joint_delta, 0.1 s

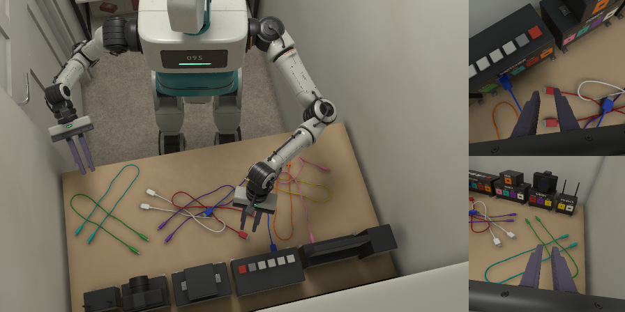R joints -26 31 42 136 70 -66 -21, 418 -363 948, 82 29 -50, 34 -94 0, 18. L joints 76 32 -71 83 65 -82 34, 622 160 914, 36 -8 -93, -25 -97 -1, 28. Torso joints 341. Base. Camera 906 24 2255, -37 7 -93, 5 100 5

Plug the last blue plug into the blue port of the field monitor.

L494474502530543494393500 B500500500
